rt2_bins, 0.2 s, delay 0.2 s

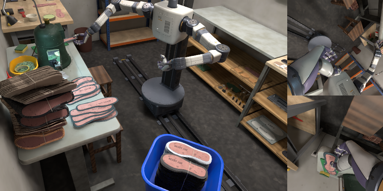R 554 -653 770, 78 -63 -4, -2 4 -100, 21, tips 15 29 124, 21 65 126, 5 65 126, -12 65 121, -28 67 109. L 434 227 908, -45 -89 7, -8 12 99, 39, tips 15 -20 125, 21 -74 125, 4 -74 125, -13 -75 121, -28 -77 109. Base. Camera 1518 999 1706, -58 -48 -65, -68 73 6

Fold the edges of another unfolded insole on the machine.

0 121 132 129 132 138 133 198 128 128 128 128 128 128 128 128 128 128 128 128 128 128 128 128 128 128 128 128 128 151 128 128 128 128 128 128 128 128 128 128 128 128 128 128 128 128 128 128
